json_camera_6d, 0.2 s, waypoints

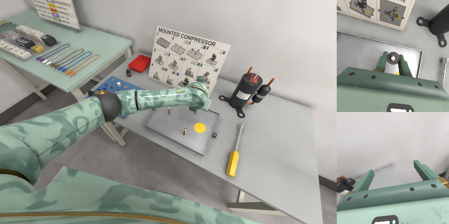R 638 67 334, 59 -46 66, 78 55 -31, 110. L 144 -36 653, 25 10 96, 88 39 -27, 30. Base. Head 14 55. Camera 604, 0 -57 -82
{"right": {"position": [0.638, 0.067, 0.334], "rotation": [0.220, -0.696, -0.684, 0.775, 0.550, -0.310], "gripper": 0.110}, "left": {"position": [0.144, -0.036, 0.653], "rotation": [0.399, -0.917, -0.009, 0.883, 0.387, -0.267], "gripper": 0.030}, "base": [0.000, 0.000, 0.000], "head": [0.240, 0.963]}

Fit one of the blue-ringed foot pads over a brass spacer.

{"right": {"position": [0.638, 0.067, 0.334], "rotation": [0.220, -0.696, -0.684, 0.775, 0.550, -0.310], "gripper": 0.110}, "left": {"position": [0.144, -0.031, 0.662], "rotation": [0.399, -0.917, -0.011, 0.883, 0.387, -0.266], "gripper": 0.000}, "base": [0.000, 0.000, 0.000], "head": [0.240, 0.963]}
